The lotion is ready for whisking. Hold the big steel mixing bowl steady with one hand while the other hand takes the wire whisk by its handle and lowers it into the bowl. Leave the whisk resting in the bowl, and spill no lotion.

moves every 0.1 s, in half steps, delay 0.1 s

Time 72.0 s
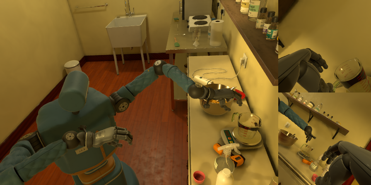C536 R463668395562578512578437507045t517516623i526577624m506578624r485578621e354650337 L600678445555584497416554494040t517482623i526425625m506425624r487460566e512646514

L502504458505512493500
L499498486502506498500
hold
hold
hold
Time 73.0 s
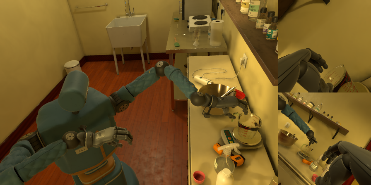C536 R463668395562578512578437507045t517516623i526577624m506578624r485578621e354650337 L601680435558581496419559505040t517482623i526425625m506425624r487460566e514644507

hold
L500514500t500496500i500505500m500504500
L502536502t500495500
L502550502i500505500m500504500
L500550500t500496500i500505500m500504500
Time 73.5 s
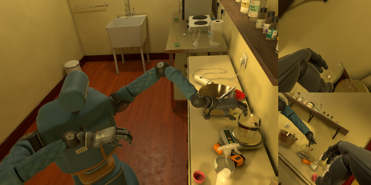C536 R463668395562578512578437507045t517516623i526577624m506578624r485578621e354650337 L602684435558581496419559505034t517479623i526429625m506428624r487460566e515645507

L498542500t500497500i500505500m500504500
L498530500t500497500i500505500m500504500
L496514502t500496500i499505500m500504500
L496500502i499505500m500504500
Lt500496500i499505500m500504500
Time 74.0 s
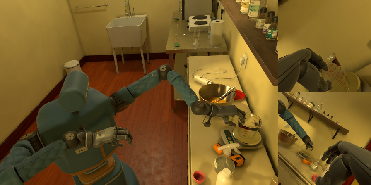C536 R463668395562578512578437507045t517516623i526577624m506578624r485578621e354650337 L602695435559581496419559505022t517473623i525436625m506434624r487460566e517650506

Lt500496500i499506500m500504500
Lt500496500i499506500m500504500
Lt500496500i499506499m500504500
Lt500496500i500501499m500504500
Lt500496500m500504500
